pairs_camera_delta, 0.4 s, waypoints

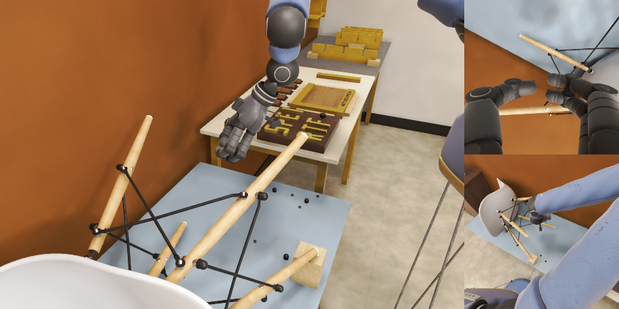R -26 -9 966, -54 71 45, 8 58 -81, 15, tips 0 -19 158, 15 18 160, -15 18 160. Base. Camera 889, 0 -86 -51

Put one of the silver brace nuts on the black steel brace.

position x=+71 y=+80 z=+129 rotation rx=+15.0 ry=-12.5 rz=-14.1 grip=-1 thumb thumb_x=+0 thumb_y=+0 thumb_z=+0 index index_x=+0 index_y=+0 index_z=+0 middle middle_x=+0 middle_y=+1 middle_z=+0 | base forward=+0 left=+0 turn_left=+0.0
